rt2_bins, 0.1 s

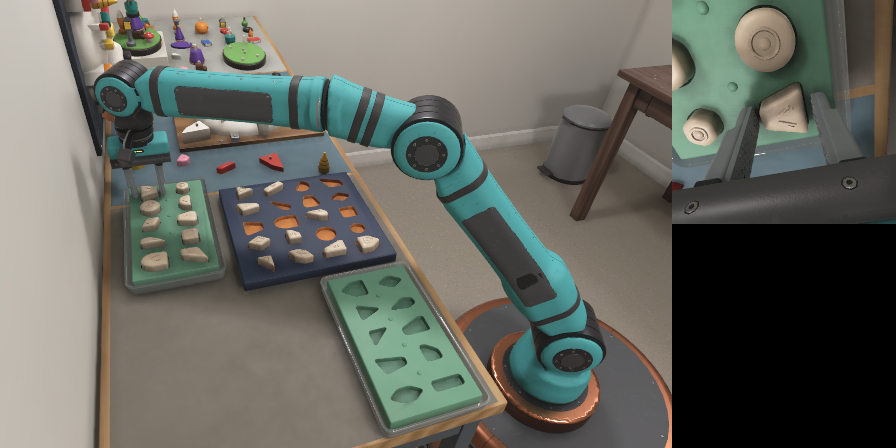R 901 -425 43, 0 0 -100, 100 2 0, 44. Base. Camera 824 493 673, -27 -72 -64, -95 31 6

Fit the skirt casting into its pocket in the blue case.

0 128 128 128 128 128 128 246 128 128 128
